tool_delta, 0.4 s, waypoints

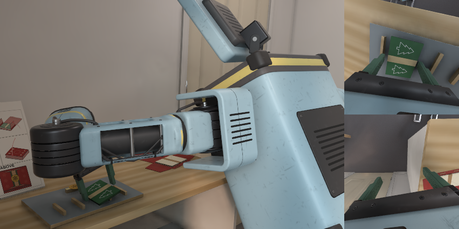R 257 319 1434, 0 100 0, -56 1 -83, 110. L -203 412 956, 20 96 18, -68 27 -68, 88. Base. Camera 450, 1 18 98, 100 -4 0

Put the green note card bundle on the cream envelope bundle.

R500500500 L501500503501500500480 B500500500
